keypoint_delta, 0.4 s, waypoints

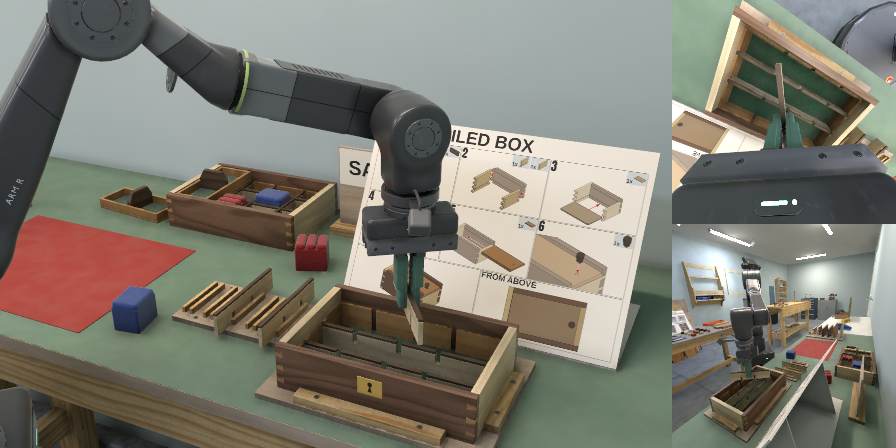R 80 531 921, 0 100 0, -99 0 -13, 5. Base. Camera 1504, -1 42 91, 100 2 0

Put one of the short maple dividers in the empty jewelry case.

R533517475496500491506500505 B500500500
